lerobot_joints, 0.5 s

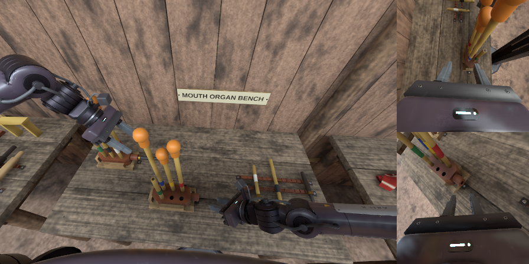R joints 66 62 -123 129 0 -23 77, 315 -48 109, 31 63 -72, 70 -66 -28, 33. L joints 95 79 -89 110 -75 34 36, 421 249 322, -3 -59 -80, -100 4 1, 52. Torso joints 824. Base. Camera 132 7 732, 65 5 -76, 8 -100 0
{"right_j1.pos": 66.4, "right_j2.pos": 61.7, "right_j3.pos": -123.4, "right_j4.pos": 129.3, "right_j5.pos": -0.2, "right_j6.pos": -23.0, "right_j7.pos": 77.5, "right_grip.pos": 30, "left_j1.pos": 95.2, "left_j2.pos": 78.5, "left_j3.pos": -88.7, "left_j4.pos": 110.4, "left_j5.pos": -75.4, "left_j6.pos": 34.3, "left_j7.pos": 36.3, "left_grip.pos": 48, "t1.pos": 824.4, "forward.pos": 0.0, "left.pos": 0.0, "turn_left.pos": 0.0}

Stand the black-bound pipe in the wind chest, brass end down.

{"right_j1.pos": 76.9, "right_j2.pos": 66.1, "right_j3.pos": -117.1, "right_j4.pos": 123.0, "right_j5.pos": -31.6, "right_j6.pos": -12.7, "right_j7.pos": 103.3, "right_grip.pos": 30, "left_j1.pos": 95.2, "left_j2.pos": 78.5, "left_j3.pos": -88.7, "left_j4.pos": 110.4, "left_j5.pos": -75.4, "left_j6.pos": 34.3, "left_j7.pos": 36.3, "left_grip.pos": 48, "t1.pos": 824.3, "forward.pos": 0.0, "left.pos": 0.0, "turn_left.pos": 0.0}
